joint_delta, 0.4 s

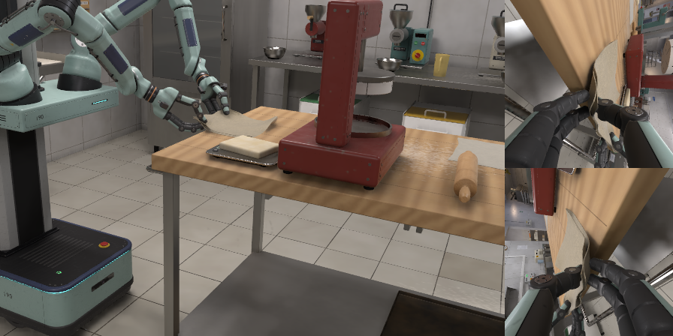R joints 4 58 29 119 29 -55 140, 671 85 901, 74 44 -51, -44 -26 -86, 0, tips 0 -13 178, 15 9 179, -15 7 179. L joints 25 37 0 120 107 43 -8, 670 274 899, 74 -44 -51, 43 -26 86, 0, tips 0 13 178, 15 -8 179, -15 -8 178. Torso joints 511. Camera 1608 -1515 1384, -39 86 -33, 90 43 5

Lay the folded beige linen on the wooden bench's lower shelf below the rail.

R486391510551529620439500t500516493i500490496m500489495 L505395513530327427692500t500473486i500519491m500517492
